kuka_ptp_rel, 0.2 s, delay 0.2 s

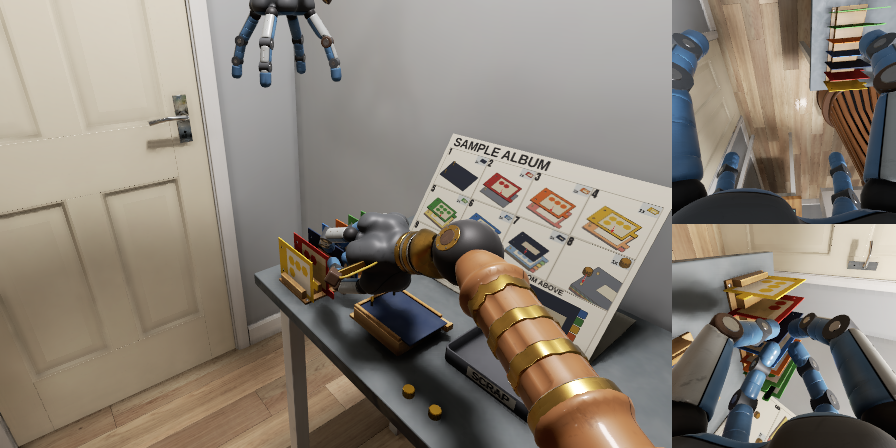R joints 34 29 -92 98 70 -41 -1, 507 282 123, 1 91 -42, 71 29 64, 21, tips 0 -21 179, 20 0 179, 0 20 179, -20 0 179. L joints 81 87 -81 101 89 -99 150, 589 583 392, 0 0 -100, 64 -77 0, 195, tips 0 110 179, 110 0 179, 0 -110 179, -110 0 179. Torso joints 452. Base. Camera 122 -224 496, 53 72 -45, 80 -60 0

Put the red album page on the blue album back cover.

R: PTP_REL {A1 -1.07, A2 -0.32, A3 0.40, A4 -1.31, A5 0.28, A6 0.72, A7 -0.86}
R: GRIP(21.6)
